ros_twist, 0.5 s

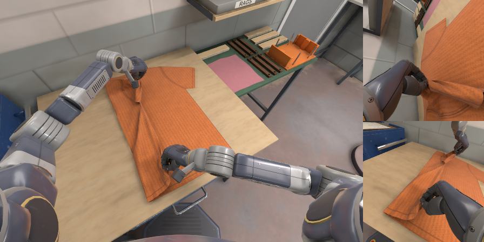R 279 52 189, -25 36 -90, 83 56 0, 0, tips 15 52 119, 18 58 125, 3 56 125, -12 53 121, -28 54 109. L 716 208 212, 31 27 -91, -69 73 -2, 0, tips 16 -46 121, 17 -59 126, 4 -55 124, -13 -51 122, -28 -53 110. Base. Head 0 57. Camera 104 0 775, 54 0 -84, 0 -100 0

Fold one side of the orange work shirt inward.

right_twist: {linear: {x: -0.016, y: 0.025, z: 0.019}, angular: {x: -0.05, y: -0.02, z: 0.00}}
right_gripper: {position: 0.000}
right_thumb: {thumb_x: 0.000, thumb_y: 0.000, thumb_z: 0.000}
right_index: {index_x: 0.000, index_y: 0.000, index_z: 0.000}
right_middle: {middle_x: 0.000, middle_y: 0.000, middle_z: 0.000}
right_ring: {ring_x: 0.000, ring_y: 0.000, ring_z: 0.000}
right_little: {little_x: 0.000, little_y: 0.000, little_z: 0.000}
left_twist: {linear: {x: -0.025, y: 0.046, z: 0.035}, angular: {x: -0.04, y: 0.03, z: 0.00}}
left_gripper: {position: 0.000}
left_thumb: {thumb_x: 0.000, thumb_y: 0.000, thumb_z: 0.000}
left_index: {index_x: 0.000, index_y: 0.000, index_z: 0.000}
left_middle: {middle_x: 0.000, middle_y: 0.000, middle_z: 0.000}
left_ring: {ring_x: 0.000, ring_y: 0.000, ring_z: 0.000}
left_little: {little_x: 0.000, little_y: 0.000, little_z: 0.000}
cmd_vel: {linear: {x: 0.000, y: 0.000}, angular: {z: 0.000}}
head: {pan: 0.00, tilt: 0.00}
